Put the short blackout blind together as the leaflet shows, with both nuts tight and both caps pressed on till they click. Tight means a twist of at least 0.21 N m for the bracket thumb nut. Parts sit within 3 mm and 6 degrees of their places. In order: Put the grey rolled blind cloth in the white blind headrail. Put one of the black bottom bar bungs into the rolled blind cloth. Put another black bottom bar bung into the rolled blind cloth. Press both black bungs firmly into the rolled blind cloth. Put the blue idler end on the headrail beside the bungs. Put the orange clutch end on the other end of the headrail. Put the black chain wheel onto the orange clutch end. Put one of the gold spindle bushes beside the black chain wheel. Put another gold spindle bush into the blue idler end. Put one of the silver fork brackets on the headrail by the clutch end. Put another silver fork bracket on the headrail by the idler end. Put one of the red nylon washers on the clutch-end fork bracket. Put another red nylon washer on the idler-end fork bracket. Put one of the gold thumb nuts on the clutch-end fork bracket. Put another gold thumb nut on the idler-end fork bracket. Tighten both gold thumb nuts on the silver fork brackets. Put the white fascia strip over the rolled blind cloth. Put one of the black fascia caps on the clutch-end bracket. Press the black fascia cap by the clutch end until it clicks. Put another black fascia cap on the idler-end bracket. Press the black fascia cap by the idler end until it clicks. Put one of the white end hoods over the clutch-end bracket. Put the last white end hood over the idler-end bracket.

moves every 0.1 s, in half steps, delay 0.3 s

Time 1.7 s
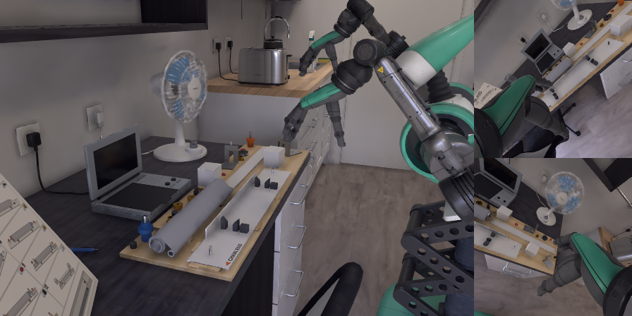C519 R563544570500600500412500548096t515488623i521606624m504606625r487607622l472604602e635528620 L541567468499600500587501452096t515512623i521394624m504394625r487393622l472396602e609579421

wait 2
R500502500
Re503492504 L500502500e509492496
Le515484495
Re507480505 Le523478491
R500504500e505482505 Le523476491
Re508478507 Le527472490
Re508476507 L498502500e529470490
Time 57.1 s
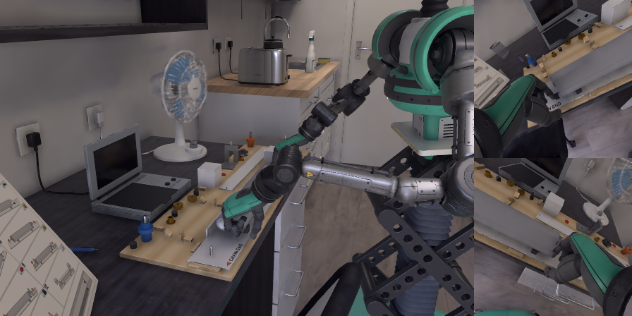C519 R534617539494598481407501536013t515527624i515567625m507544575r490540566l478538559e600573616 L501615449505598517595500467014t515473624i515433625m506457574r490460566l479461560e603574415

hold
hold
Ri502496499
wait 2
R499498488 L506504517i503507498
R499498494 L502504512
R502498500i502496499 L501504506
R502498502 L502502502
R503498504i502497500 L502502500
R503498504 L502502498i501504500
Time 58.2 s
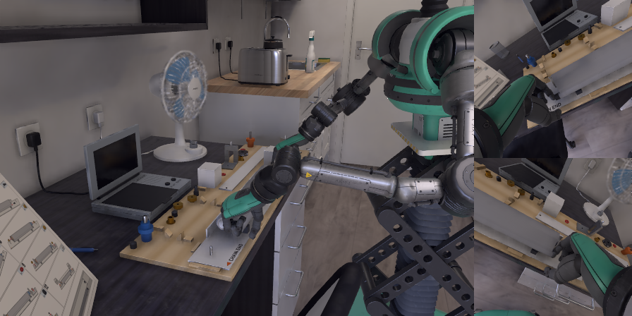C519 R534617539494598480406501535013t515527624i515566625m507544574r490540566l478538559e600573617 L500616449506598517594500467013t515473624i515435625m506457574r490460566l479461560e602574415

R506498507 L501502494i500503500
R506498511 L500502490
Ri499500500 L498500492i499499500
R501500504i499503500 Li499496501
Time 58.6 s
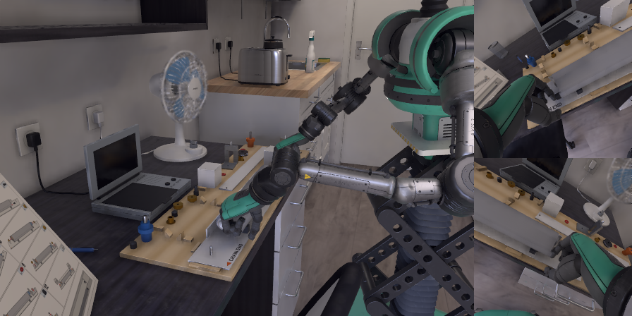C519 R534617540494598479406501534012t515527624i517565625m507544574r490540566l478538559e601572618 L500616448506598518594500466012t515473624i517437625m506457574r490460566l479461560e601574415

Ri499503500 Li498495501
Ri499502500
R500498500 L500498498t500499500i499499500
R501486504 L499486496
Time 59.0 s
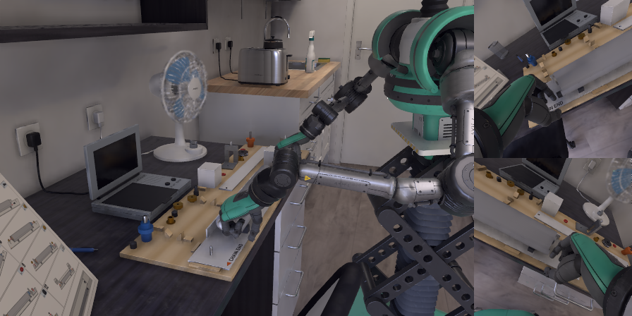C519 R535617542494598479406501533012t515527624i516565625m507544574r490540566l478538559e603571620 L500616447507598518594500465012t515473624i516436625m506456574r490460566l479461560e601574415

R501470506e492488510 L499472496
R502464508 L495452505502496500500
R503466505 L488440521502494500500
R503478504 L476442550504490499500
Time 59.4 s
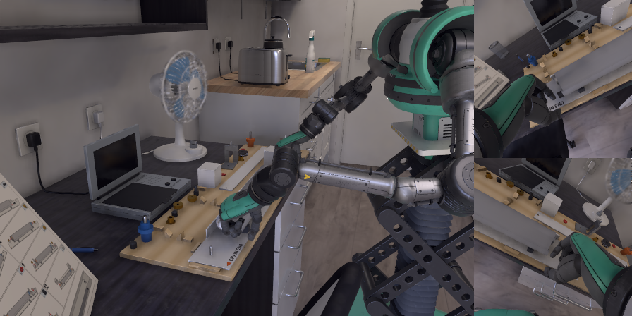C519 R535615542494598479406501534013t515527624i515566625m507544574r490540566l478538559e603571620 L500614446507598518594500465012t515472624i515434625m506456574r490460566l479461560e601573415

L467456578504488499500
L461472596506486499500
L460480602506486501500
R500498500 L461490604506486499500
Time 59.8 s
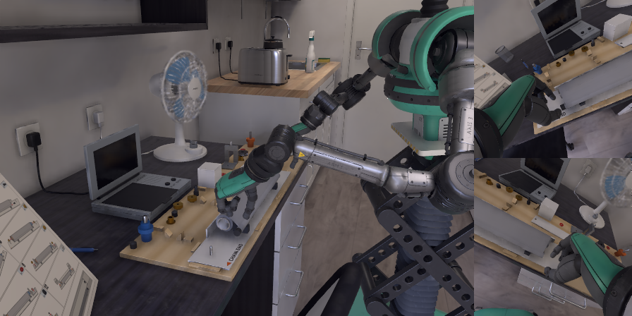C519 R535609543494598479406501534013t515527624i515566625m507544574r490540566l478538559e601569622 L496604453506598521596500470012t515472624i515434625m506456574r490460566l479461560e597572415

L461496604504486499500
L459502605504486499500
R500500500 L458504603506486501500
L458508603506486501500
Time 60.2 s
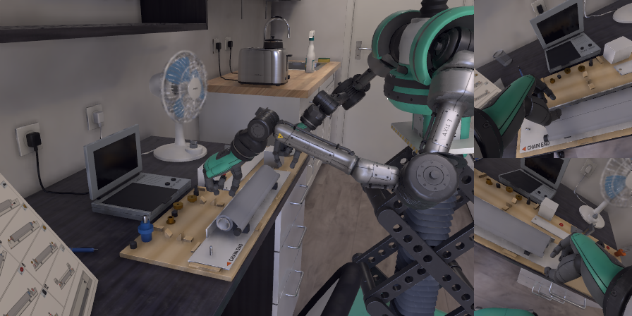C519 R535609543494598479406501533013t515527624i515566625m507544574r490540566l478538559e601569622 L488600474505597525598501480012t515472624i515434625m506456574r490460566l479461560e586576425

L460512602504486501500
L460516600504486501500
L459520595506486501500
L460528582504488499500e466484560
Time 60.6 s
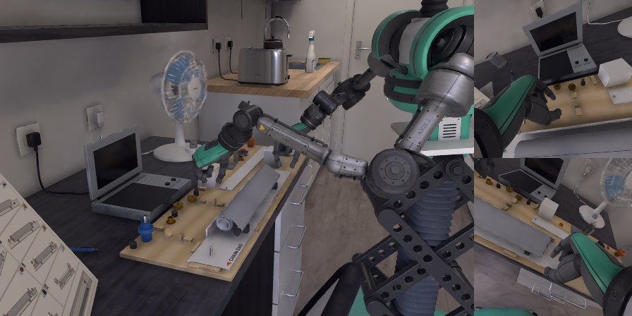C519 R535609543494598479406501533013t515527624i515566625m507544574r490540566l478538559e601569622 L479601496503596529599501490012t515472624i515434625m506456574r490460566l479461560e576578440

L465534565502492500500e465476538
L473532538502494502500e473478516
L483526518e485486505
L492516502
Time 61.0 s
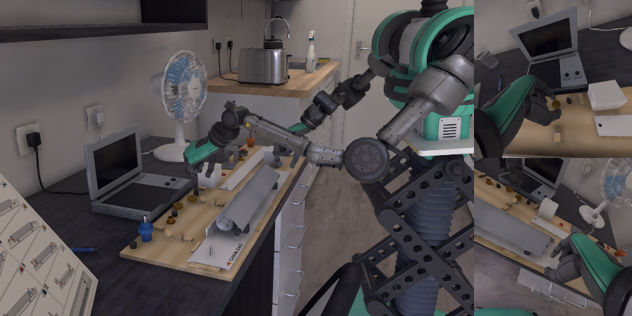C519 R535609543494598479406501534013t515527624i515566625m507544574r490540566l478538559e601569622 L470606514501595532600500498012t515472624i515434625m506456574r490460566l479461560e568576455

hold
L500500498
hold
hold
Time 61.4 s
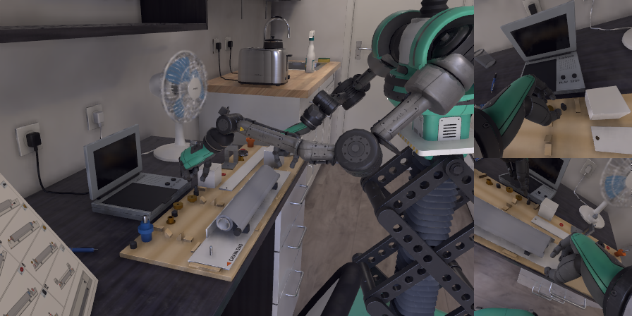C519 R535609543494598479406501533013t515527624i515566625m507544574r490540566l478538559e601569622 L467610518499594533600501500012t515472624i515434625m506456574r490460566l479461560e564572457

hold
L501510504
L500520508e496494499
L499530515e491492498
L497532513e493494504
L500530510
L500516508
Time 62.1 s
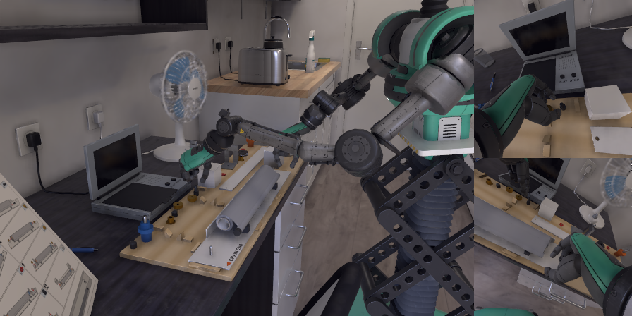C519 R535609543494598479406501533013t515527624i515566625m507544574r490540566l478538559e601569622 L467612519500594533600501500012t515472624i515434625m506456574r490460566l479461560e564572458

hold
hold
hold
Rt500498500i500502500 Lt500495500i501505500
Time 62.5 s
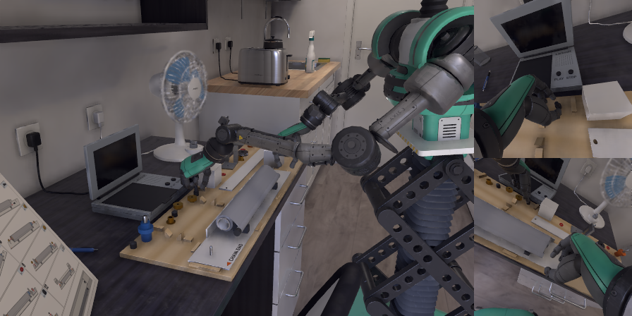C519 R535609543494598479406501533013t515527624i515566625m507544574r490540566l478538559e601569622 L467618522499594533600501500012t515472624i515434625m506456574r490460566l479461560e563572459

hold
Li501505500
Lt500496500i500505500
Lt500496500i500505500
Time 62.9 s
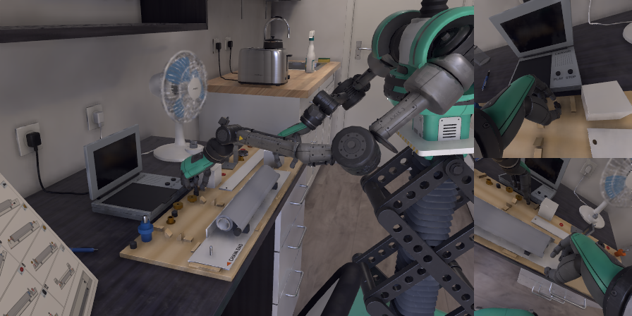C519 R535609543494598479406501533014t515526624i515567625m507544574r490540566l478538559e601569622 L467618522499594533600501500009t515470624i515437626m506456574r490460566l479461560e563572459

Li500505500
Li500503500
Lt500496499i501505498m500500499
Lt501492497i502508496m500500497r500500498l500499498
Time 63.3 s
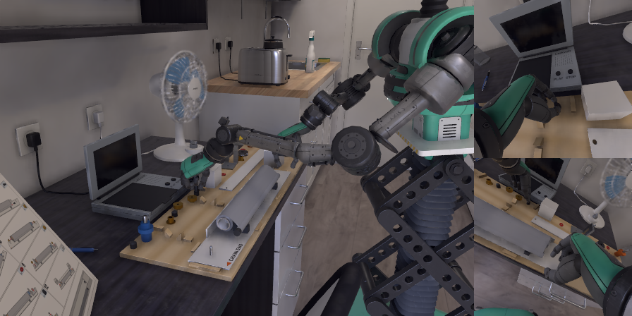C519 R535609543494598479406501533016t515525624i515568625m507544574r490540566l478538559e601569622 L467618522499594533600501500001t515465624i516442626m506456574r490460566l479461560e563572459

Lt501488496i502511496r500500497l501500497
L500492500m500500497l501500497
L502480500t501490497m500500497r500500497l501500497
L504466501502500500500m500500497r500500497
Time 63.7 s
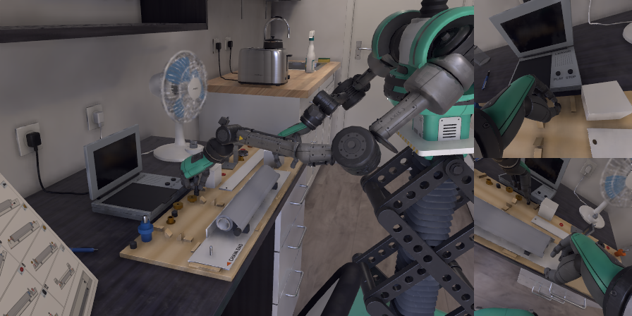C519 R535609543494598479406501533016t515525624i515568625m507544574r490540566l478538559e601569622 L467618522499594533600501500000t515465624i516444625m506456573r490460565l479461559e563572459

L509454502506502499500m500500497l500500498
L521452504515502495500m500500497r500500497l500500498
L536462505525500491500
R498494500496500503500 L546472507532500487500m500500497r499499497l500499498
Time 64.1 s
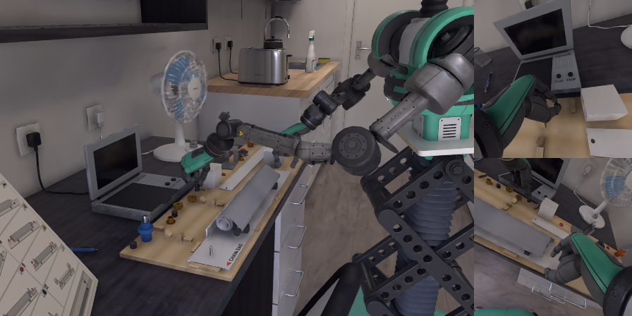C519 R535609543494598479406501533016t515525624i515568625m507544574r490540566l478538559e601569622 L467613522500594534600501500000t515464624i516444625m506456569r491460561l480461555e563572458

R494484501491502506500 L551476508534500487500
R488472502484502513500 L553476509536500486500m500500497l500499498
R482464504479502519500 L555476509536500486500
R478460505474502522500 L553476509536502486500m500499498r500499499l500499499
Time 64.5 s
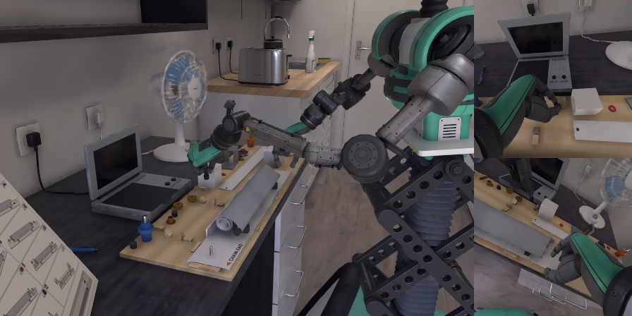C519 R535609543493597477406501534016t515525624i515568625m507544574r490540566l478538559e602569622 L475605524506586551600494499000t515464624i516444625m507456566r490459558l479460553e567574453

R477460505470502525500 L553478509536502486500
R475464505470502525500 L553480509536500486500
R472468504470502525500 L555480511536500486500t502489497r500499499l500499500
R470470502470502525500 L553478511536500486500
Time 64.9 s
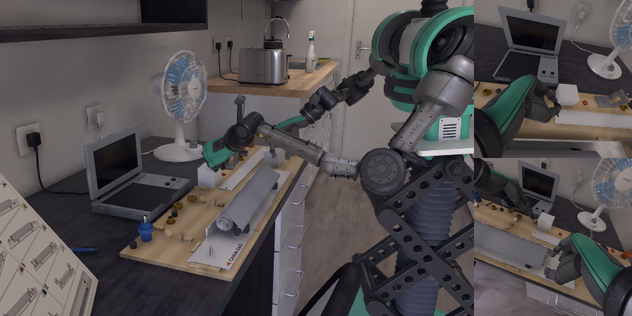C519 R530601543480591463407494536016t515525624i515568625m507544574r490540566l478538559e606566627 L486600526513570570599486496000t515464624i516444625m507455563r490459557l478459551e575580449

R466474503470502525500e520494508 L553478511536502486500
R464478502472502524500e517502503 L554478513536502486500
R463480498472502524500e515514493 L554480513536500486500e550516494
R471480496474502522500 L549484510532500487500
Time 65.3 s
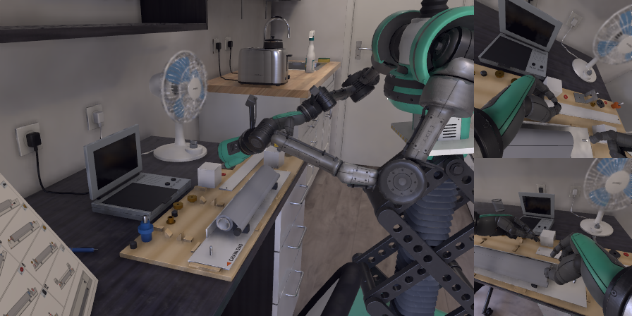C519 R524594543465576445409486539016t515525624i515568625m507544574r490540566l478538559e612564631 L498595529518548586597478492000t515464624i516444626m507455563r490458556l478458551e585585446

R483484495479502517500 L536488507525500491500
R491488496488502511500 L522492506515502495500
L509496504507502496500
L502498502
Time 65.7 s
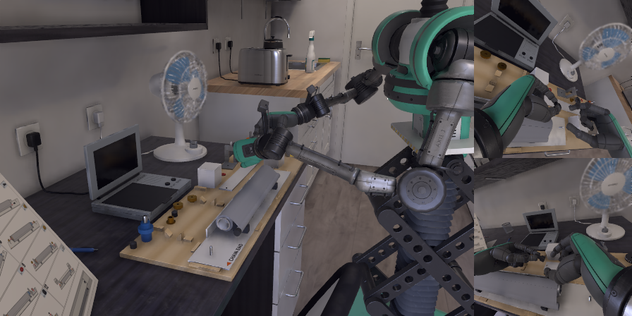C519 R517589543454558433412480543016t515525624i515568625m507544574r490540566l478538559e615565630 L508590532522525594595472485000t515464624i516444626m507455563r490458556l478458551e595588445

hold
hold
hold
hold
R497502495
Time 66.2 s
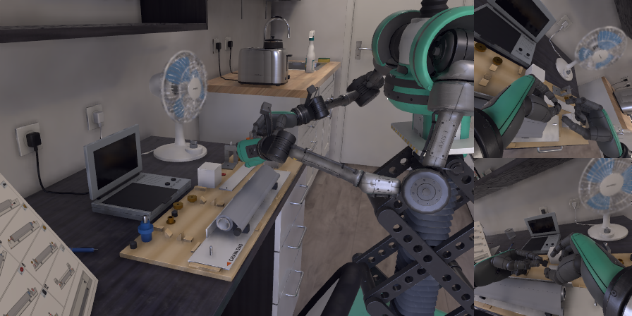C519 R516588542451554431413479545016t515525624i515568625m507544574r490540566l478538559e617567629 L510589532523520595594471483000t515464624i516444626m507455563r490458556l478458551e598589446

R494506489
R490510484498498500500
R488514482
R490510484
R494506491
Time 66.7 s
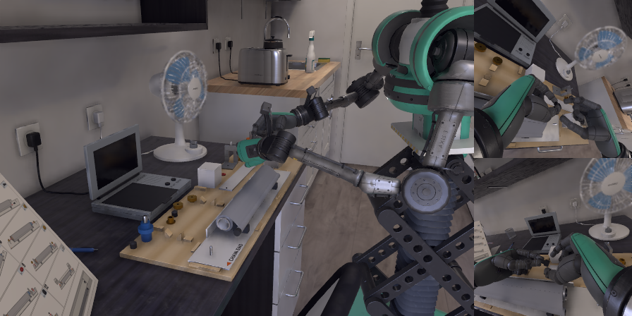C519 R515589541451554431413479545016t515525624i515568625m507544574r490540566l478538559e616568628 L510589533523520595594471483000t515464624i516444626m507455563r490458556l478458551e598589446

R497502496
hold
hold
hold
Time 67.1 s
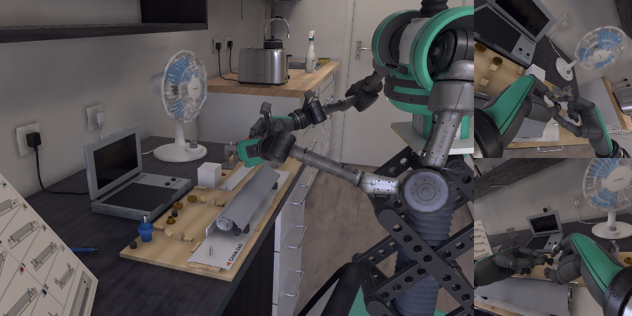C519 R513591538452553431413479544016t515525624i515568625m507544574r490540566l478538559e614571625 L510589532523520595594471483000t515464624i516444626m507455563r490458556l478458551e598589446

hold
Rt500506500i500496500
hold
Ri500496500
Rt500504500i500496500
Rt500504500i500496500
Rt500504500i500496500
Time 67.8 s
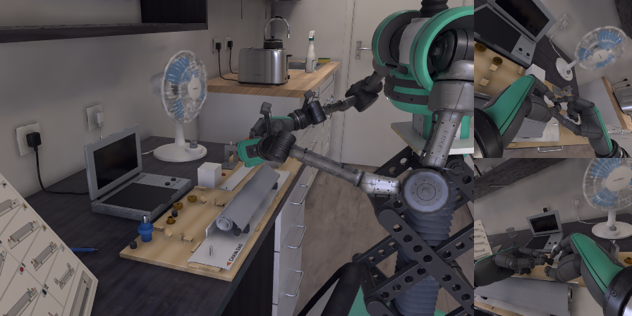C519 R513591538452553431413479544009t515530624i516565625m507544574r490540566l478538559e614571624 L510589532523520595594471483000t515464624i516444626m507455563r490458556l478458551e598589446

Rt500504500i500499500
Rt500503499i500496499
Rt501511496i502489496m500500497r500500498l500501499
Rt501517493i503482493r500500497l501501497
